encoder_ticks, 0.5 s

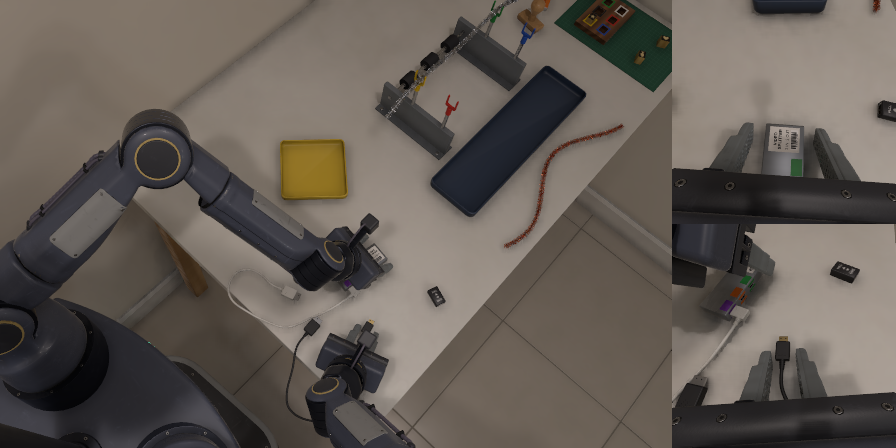R joints 45 45 28 137 -1 -40 125, 440 -218 16, 71 19 -68, 26 -97 0, 25. L joints -19 72 24 84 72 -44 98, 575 -134 24, 63 -15 -77, -23 -97 0, 64. Torso joints 499. Camera 146 -309 1158, 35 22 -91, 63 -77 6
2564,2561,2361,3604,2042,1590,3466,25,1826,2865,2318,3005,2872,1548,3159,64,499

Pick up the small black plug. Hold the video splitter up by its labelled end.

2633,2617,2375,3618,1927,1517,3476,25,1827,2875,2314,3001,2861,1551,3168,64,499
